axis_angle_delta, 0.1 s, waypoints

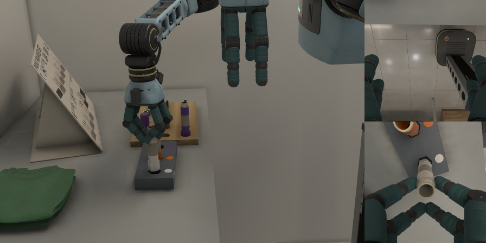R 472 37 131, -2 1 -100, -94 34 2, 16, tips 18 -15 130, 19 17 131, -19 6 127, -19 -6 127. L 292 361 377, 0 0 -100, 0 -100 0, 112, tips 19 66 131, 19 -66 131, -19 -66 131, -19 66 131. Base. Camera 362 1048 560, 3 -93 -37, -100 -2 -4

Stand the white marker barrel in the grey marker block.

right position: 0.0 -0.2 -1.4; rotation: 0.17 0.39 0.90 0.2; gripper: 0.2; thumb: 0.0 1.4 -0.5; index: 0.0 -2.3 -1.1; middle: 0.0 -0.9 -0.5; ring: 0.0 0.9 -0.6
left position: 0.0 0.0 0.0; rotation: 0.76 -0.65 -0.06 0.1
base: 0.0 -0.1 -0.1
